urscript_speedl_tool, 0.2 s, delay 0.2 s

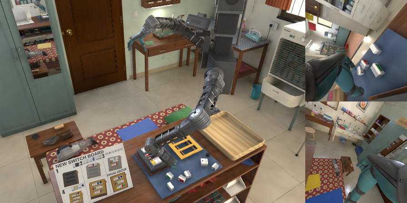R -106 728 1665, 0 100 0, -99 0 16, 96, tips 15 -12 123, 21 106 124, 4 106 125, -13 107 122. L 133 1277 1085, 39 83 40, -70 -2 71, 39, tips 15 -10 124, 16 -84 126, 6 -43 74, -10 -40 66. Base. Camera 1380, 0 58 82, 100 0 0

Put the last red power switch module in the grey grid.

speedl(in_tool([0.000, 0.000, 0.000, 0.00, 0.00, 0.00]), a=5) # right
rq_move(0) # right
set_thumb([0.000, 0.000, 0.000]) # right
set_index([0.000, 0.000, 0.000]) # right
set_middle([0.000, 0.000, 0.000]) # right
set_ring([0.000, 0.000, 0.000]) # right
speedl(in_tool([0.061, -0.112, 0.050, -0.16, -0.25, -0.14]), a=5) # left
rq_move(152) # left
set_thumb([0.000, 0.000, 0.000]) # left
set_index([0.000, 0.000, 0.000]) # left
set_middle([0.000, 0.000, 0.000]) # left
set_ring([0.000, 0.000, 0.000]) # left
set_base([0.000, 0.000, 0.00])
